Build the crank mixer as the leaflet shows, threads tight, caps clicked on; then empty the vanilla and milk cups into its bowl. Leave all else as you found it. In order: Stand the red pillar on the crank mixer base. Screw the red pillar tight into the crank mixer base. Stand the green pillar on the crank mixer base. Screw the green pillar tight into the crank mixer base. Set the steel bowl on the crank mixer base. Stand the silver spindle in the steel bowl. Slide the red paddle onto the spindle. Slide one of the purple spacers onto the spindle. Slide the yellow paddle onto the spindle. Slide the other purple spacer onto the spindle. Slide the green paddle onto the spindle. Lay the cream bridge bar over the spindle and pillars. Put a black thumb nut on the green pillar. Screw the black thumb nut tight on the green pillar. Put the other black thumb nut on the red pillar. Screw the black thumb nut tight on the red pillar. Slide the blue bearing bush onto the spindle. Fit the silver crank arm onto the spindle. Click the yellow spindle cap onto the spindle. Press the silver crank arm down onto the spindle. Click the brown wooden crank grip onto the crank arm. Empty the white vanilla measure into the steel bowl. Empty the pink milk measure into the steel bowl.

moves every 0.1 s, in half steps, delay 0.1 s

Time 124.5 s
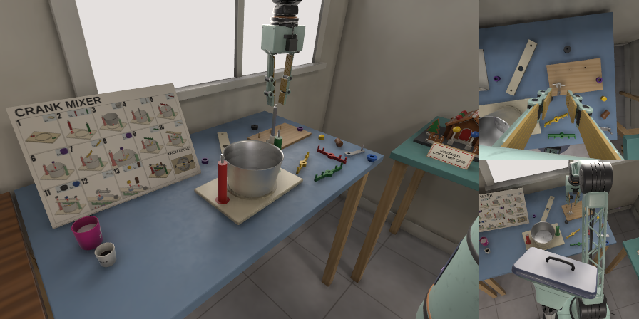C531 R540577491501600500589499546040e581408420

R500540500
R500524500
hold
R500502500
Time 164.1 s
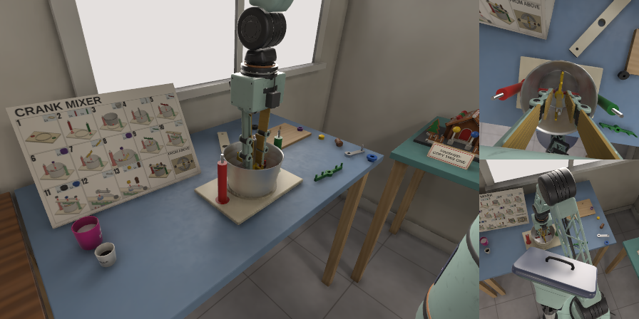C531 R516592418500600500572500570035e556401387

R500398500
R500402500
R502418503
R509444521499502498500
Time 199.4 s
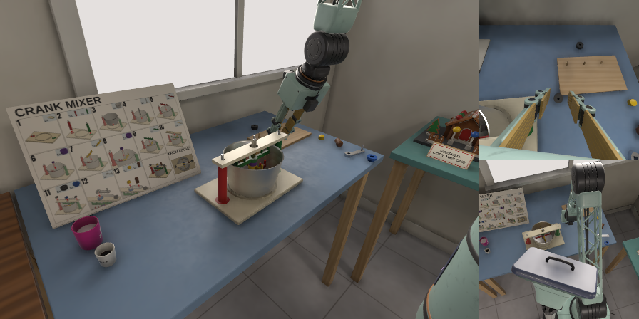C531 R542602468478590537586500551050e574410418

R500510500
hold
R500502500
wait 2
R500520500
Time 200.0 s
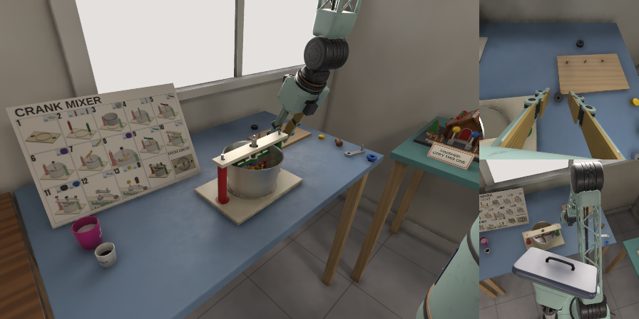C531 R542603469478590537586500551050e573411418

R500538500500502500500
R500550500
R500542500500502500500
R502532499
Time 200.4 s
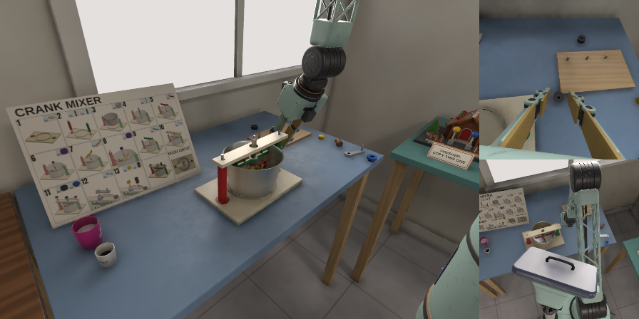C531 R542611468478590537587500550050e569418424

R500520500
hold
R500502500
R500500500
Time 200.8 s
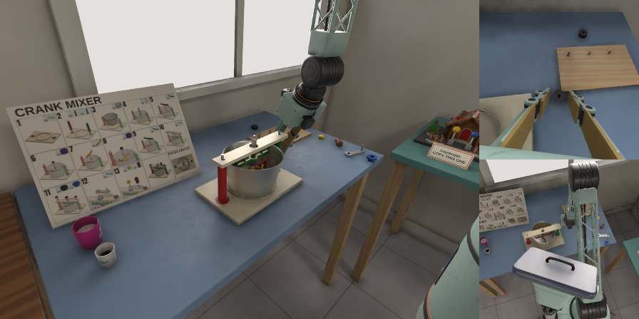C531 R542614468478590537587500550050e568421426

hold
hold
R500500500
R500500500500500500469
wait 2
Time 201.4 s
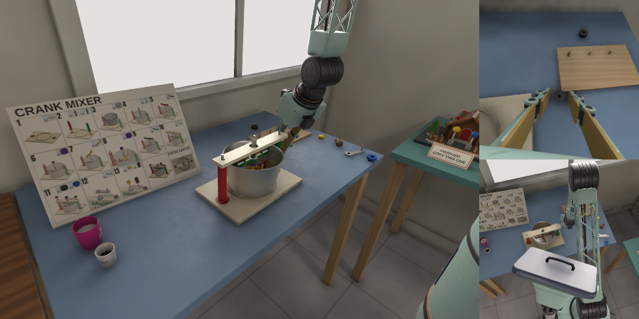C531 R542614469478590537587500550043e568421426

hold
hold
hold
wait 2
R500478500502494499500
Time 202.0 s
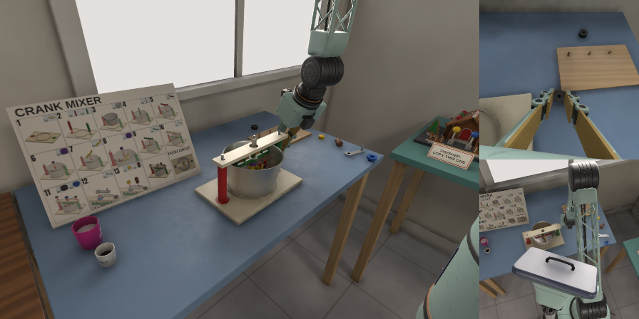C531 R542614469478590537587500550029e568421426

R499458498501486494500
R500446496502466484500
R498452494503444475500
R499456491505432471500
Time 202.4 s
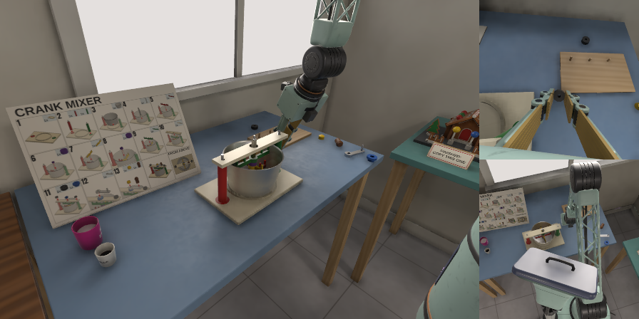C531 R542607468478591536580495560029e571414421

R498456489506430472500
R497460488504430473500
R497462485503432475500
R496462483504430476500
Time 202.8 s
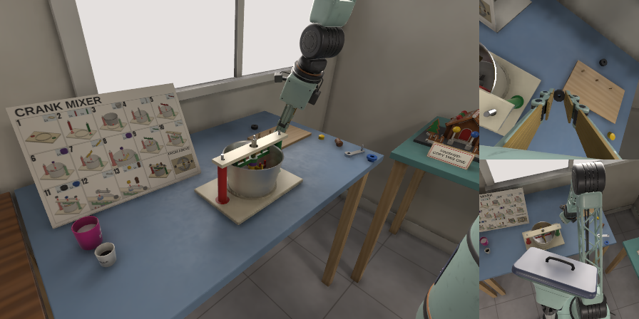C531 R541597465482594528530478593029e577404412

R495462482504426476500
R496466483501434480500
R496476486499450484500
R495482489500458488500
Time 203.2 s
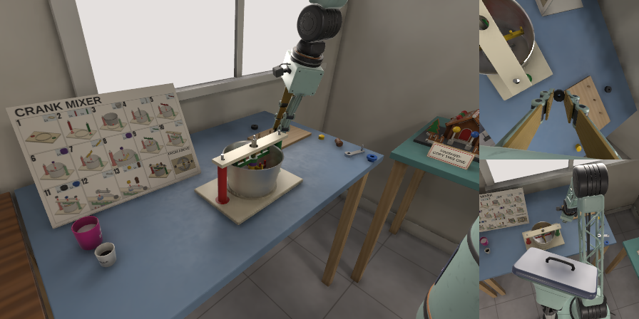C531 R541589462485596522478475594029e580399406

R497480488501460490500
R496476483500450488500
R496472479499438484500
R495468474499430484500
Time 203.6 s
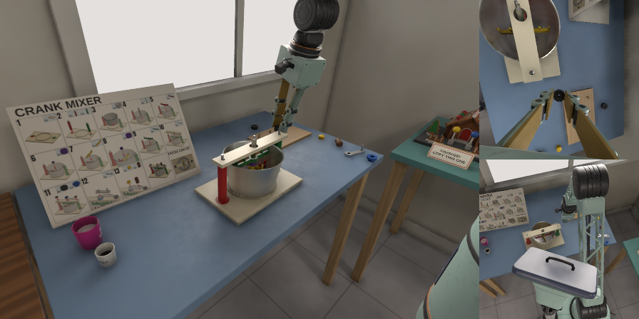C531 R540585459487598517445479581029e581395401

R494466473499424484500
R495466470499422484500
R494468468496420483500
R494472468495420484500
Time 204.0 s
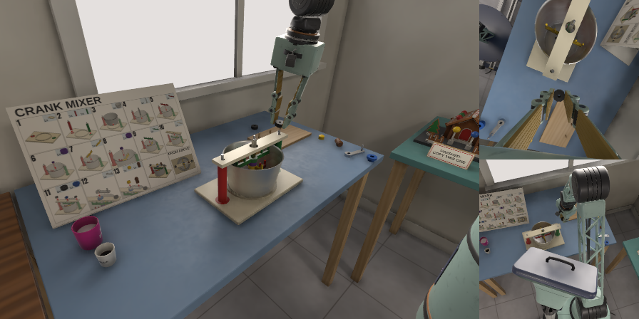C531 R539578453491599512411486544029e583392397

R494472468494422487500
R493472467494422490500
R492476465494426490500
R493482467493436493500
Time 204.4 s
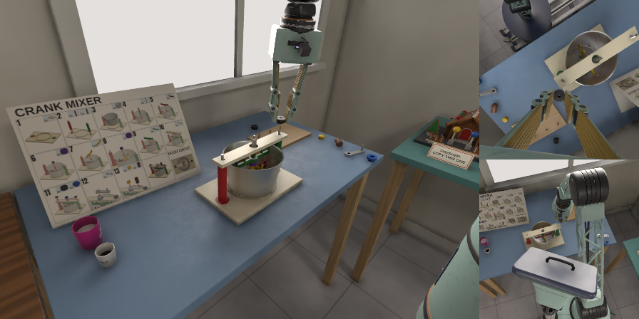C531 R538571445496600504402497480029e582389390

R493486467494450494500
R496498472495468496500
R497516481496484498500
R498522494
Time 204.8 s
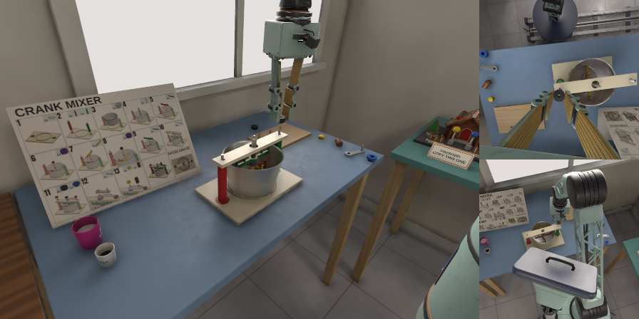C531 R536569439500600501413500451029e582388388

R499516498
R500508500
R500504500
hold
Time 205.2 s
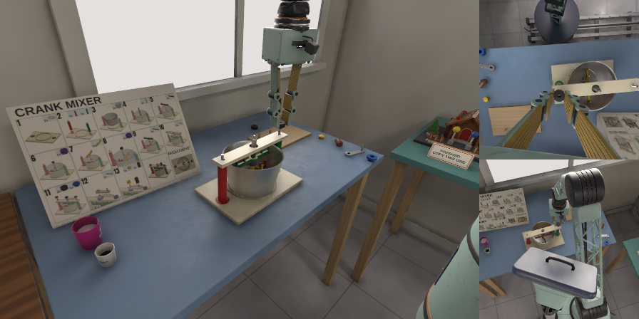C531 R536573438500600500414500449029e580390390

R500500500
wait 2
R500502500
R500504500
R498508501
R498510501
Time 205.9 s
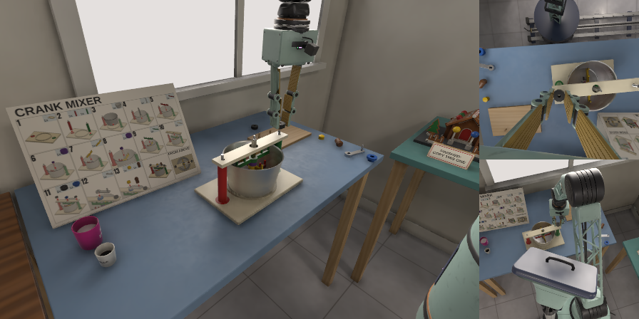C531 R536573438500600500414500449029e579390390

R500510500
R500510500
R500510500
R500510500
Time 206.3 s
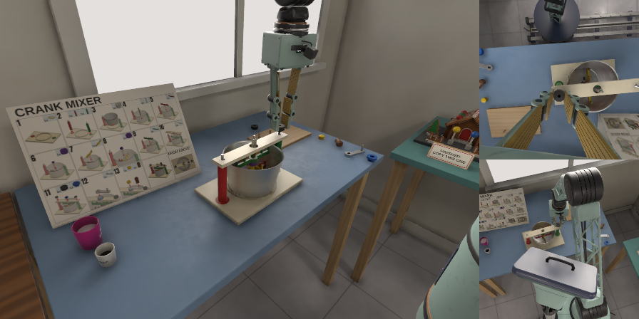C531 R536575438500600500414500449029e578391391

R500510500
R500510500
R500510500
R500500500
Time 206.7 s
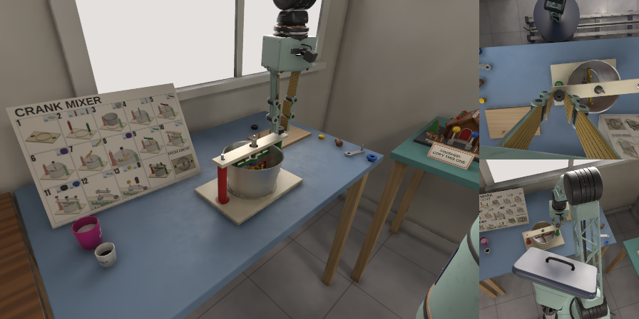C531 R536577438500600500414500449029e577392392

hold
hold
hold
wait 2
R500500500502534499500
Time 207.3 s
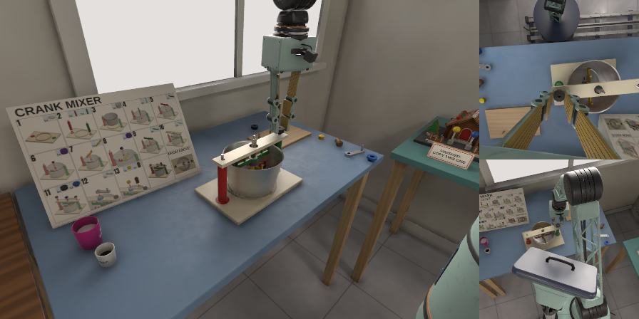C531 R536577438500600500414500449029e577392392

R500500500502568499500
R500500500502580499500
R500500500502580499500
R500500500502580499500
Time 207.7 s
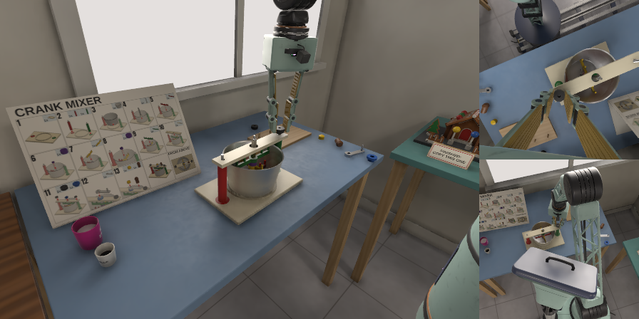C531 R536577438500600500401500486029e577392392

R500500500502580499500
R500500500500580500500
R500500500500580500500
R498500501500580500500
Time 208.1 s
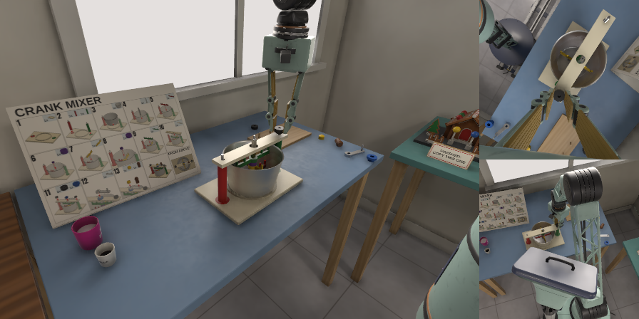C531 R536577438500600500411500545029e577392392

R498500501500582500500
R500500500500582500500
R500500500500582500500
R498500501500580500500
